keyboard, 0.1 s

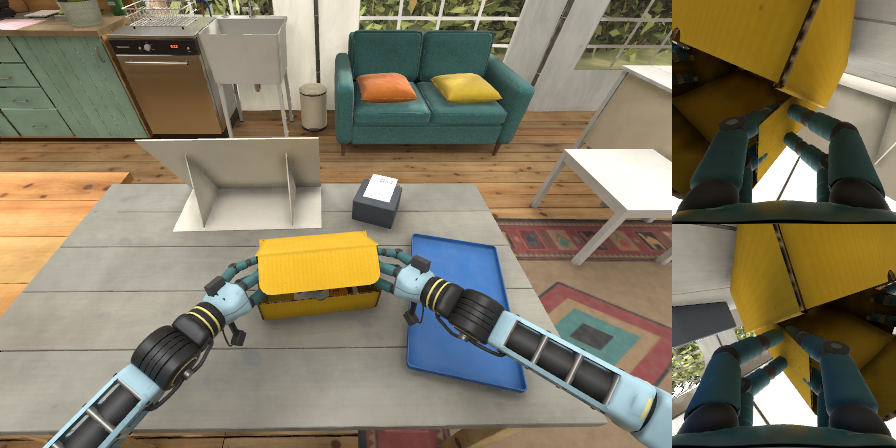R 84 499 386, -68 24 70, -73 -31 -61, 0, tips 17 -8 127, 19 7 131, -19 12 132, -19 -4 128. L -144 489 356, 44 20 87, -87 34 36, 0, tips 18 11 128, 19 -5 130, -19 -10 132, -19 7 129. Base. Head -6 46. Camera 1394, 1 71 70, 100 -1 0

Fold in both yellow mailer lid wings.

L> f1
